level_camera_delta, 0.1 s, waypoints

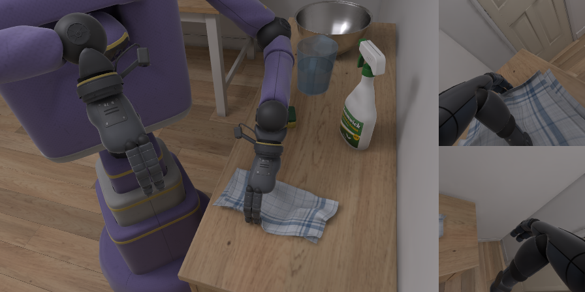R -159 398 378, 0 100 0, 44 0 -90, 83, tips 17 -11 104, 26 92 107, 7 92 107. L 26 677 497, -1 100 -6, 27 6 96, 83, tips 18 27 96, 26 -92 106, 7 -92 106. Camera 1492, -7 70 71, 100 9 0

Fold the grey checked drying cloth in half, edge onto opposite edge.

R499500500500500500500 L499499496500500500500t499486507i500500501m500500500
